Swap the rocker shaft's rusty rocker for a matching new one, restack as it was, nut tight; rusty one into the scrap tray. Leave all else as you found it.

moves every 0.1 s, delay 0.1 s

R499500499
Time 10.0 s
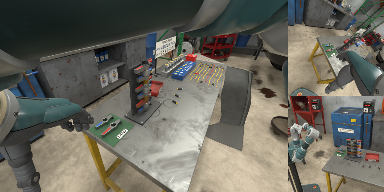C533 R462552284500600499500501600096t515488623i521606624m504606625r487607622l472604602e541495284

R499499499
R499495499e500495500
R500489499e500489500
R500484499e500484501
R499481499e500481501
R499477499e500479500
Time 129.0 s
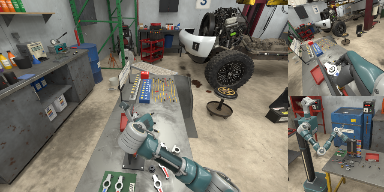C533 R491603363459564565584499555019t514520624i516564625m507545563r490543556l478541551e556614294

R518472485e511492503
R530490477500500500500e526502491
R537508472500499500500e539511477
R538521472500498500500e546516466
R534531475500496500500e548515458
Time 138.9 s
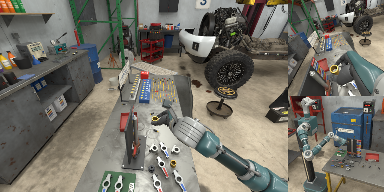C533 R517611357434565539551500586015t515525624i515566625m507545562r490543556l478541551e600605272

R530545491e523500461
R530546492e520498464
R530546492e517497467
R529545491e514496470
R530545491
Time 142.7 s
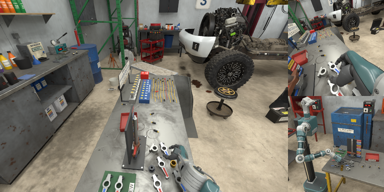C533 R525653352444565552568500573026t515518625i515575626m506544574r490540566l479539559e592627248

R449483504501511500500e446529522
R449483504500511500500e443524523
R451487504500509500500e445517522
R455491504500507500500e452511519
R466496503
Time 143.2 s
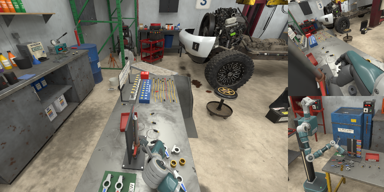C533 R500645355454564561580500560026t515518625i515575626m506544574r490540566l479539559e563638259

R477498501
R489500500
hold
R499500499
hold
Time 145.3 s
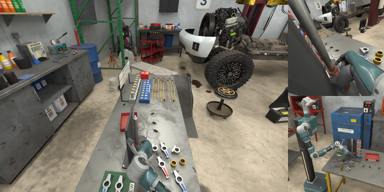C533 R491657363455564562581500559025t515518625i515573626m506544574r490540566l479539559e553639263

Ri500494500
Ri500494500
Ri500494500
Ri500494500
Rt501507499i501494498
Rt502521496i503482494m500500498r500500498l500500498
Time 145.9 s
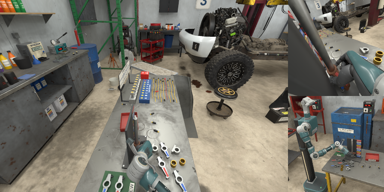C533 R491656363455564562581500559022t515518625i515565626m506544574r490540566l479539559e553639263

R499499499t503533490i505472488m500500497r500500497l501500497
Rt503536488i505469485m500500497
Ri506467485m500500497r500500497l501501497
Rm500500497r500500497
Rm500500497l500500498
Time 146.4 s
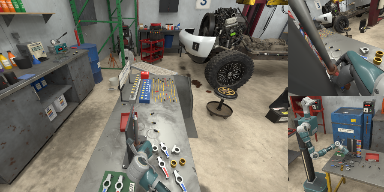C533 R491656363455564562581500559018t514521624i516565625m506544570r490540562l479540556e553639263

Rm500500497r500500497l500500498
hold
R500498500501502499500t505534488m500500497r500501497l500501498
R499497499501503499500
R499496499500504500500m500500497l500501498
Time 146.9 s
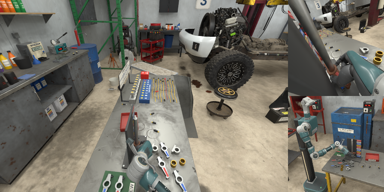C533 R491656363456564563582500558019t514521624i516564625m506544566r490541558l479540553e552639263

R499492499500504500500t506535488r499501498
R499483499
R499472499t507535488m500501499r500501499l500501499e499496508
R500459499e499494513
R500449499e496493517
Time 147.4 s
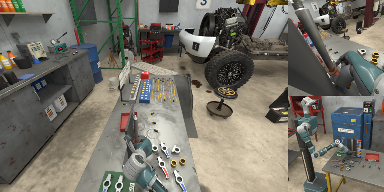C533 R491645363459565564584499555019t513521624i516564625m506545563r490542556l478542551e550638266

R499444499e493491520
R499443499500501500500e491489522
R499443499e489487524
R499444499e488485525
R499444499e487482526
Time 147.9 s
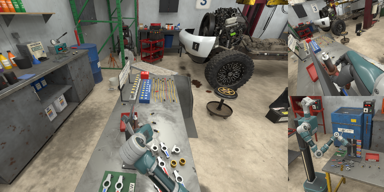C533 R491619363459565565584499554019t514521624i516564625m506545563r490542556l478542551e545632278

R500445500e487480527
R505451502e491481525
R512461505t508536488i505468485r499501500e498483520
R524478510e511491510
R535495515500499500500e526497501
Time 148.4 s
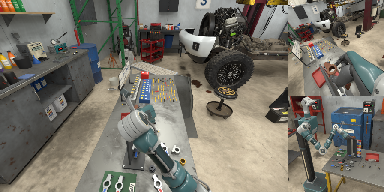C533 R497594365459565565584499554019t516520624i515564625m506545563r490543556l478542550e544623288

R541512518500498501500e539502494
R540523520500497500500e540505486
R533534519500496500500t503536488e534509480
R526540517501496500500e528511477
R522545515501496500500e525511477
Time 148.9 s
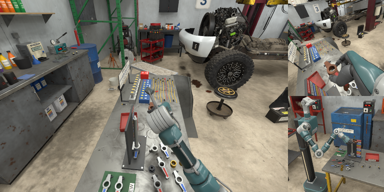C533 R514606375456565562581500558019t517521624i515564625m506545563r490543556l478542550e561626280

R521546515500495500500e522507479
R521546515500495500500e519505481
R521546516500495500500e517503484
R521547515500495500500e514502488
R521546515500495500500e512500491
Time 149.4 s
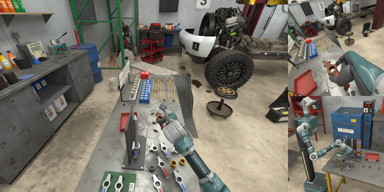C533 R526631384450565558576500565019t516521624i515564625m506545563r490543556l478542550e571629271

R521546515500495500500e509498495
R520546516501494500500e507497499
R520547515501494499500t503535488e505496503
R519547514500495500500e501495507
R514545511500497500500e496497509
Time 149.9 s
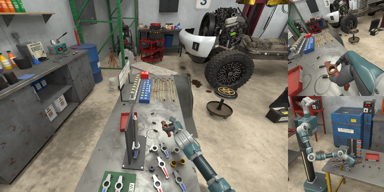C533 R537657393444564553569500573019t516521624i515564625m506545563r490543556l478542550e574627271

R507543506500498500500
R501533501
R499521499
R499509499
hold
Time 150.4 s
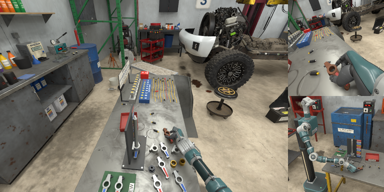C533 R540674396443564551567500575019t515521624i515564625m506545563r490543556l478542550e570628273

hold
R499500499t502527492i504475490
Rt500509499i501491498
Rt500499500i500501500
Rt500499500i500501500
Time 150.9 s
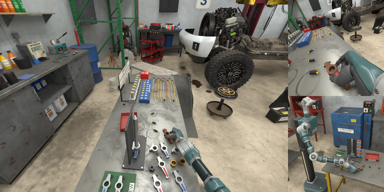C533 R540674396443564551567500574021t515519625i515565626m506545563r490543556l478542550e570628273

Rt500499500i500502500
Rt500499500i500502500
Rt500496500i500507500m500500502r500499501l500499501
Ri500508500m500500504r500500503l501497503
Rt500498500m500500506r500499504l500499504
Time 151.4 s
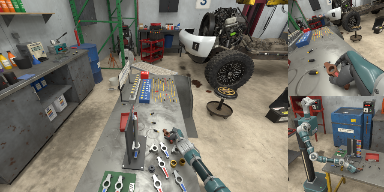C533 R540675396443564551567500574029t515515625i515572626m506545565r490542557l478541552e570628273

Rt500501500m500500506r500498507l501498504
R499498499m500500505l501499506
R499491499t500503500m500499505r500499505l501499505
R499482499t500503500r500500502l500500504
R499468498r500500502
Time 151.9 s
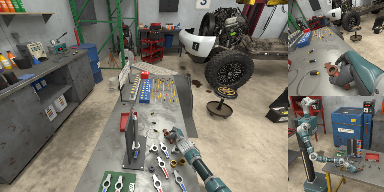C533 R540671396443564551567500574027t515517625i515575626m506544573r490540565l479539559e572628273

R497459495r500500501
R492460484e517496491
R487469472
R482482461
R479492454
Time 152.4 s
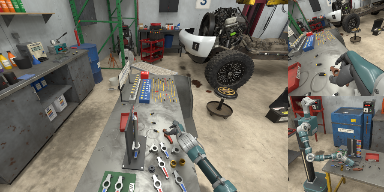C533 R536654385443564551567500574026t516518625i515575626m506544574r490540566l478539560e579629265

R477498451e504513466
R477499451e503512466
R477500451e500511465
R477500451e497510465
R476500451e496509465
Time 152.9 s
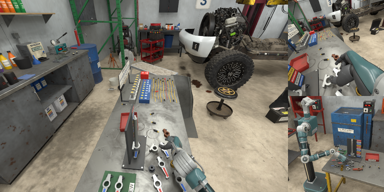C533 R524653359443564551567500574026t516518625i515575626m506544574r490540566l478539560e579635246

R476500451e495508464
R477499451e494507464
R477499451e492506463
R473501453500501499500e484507463
R469502455500503499500e475508464
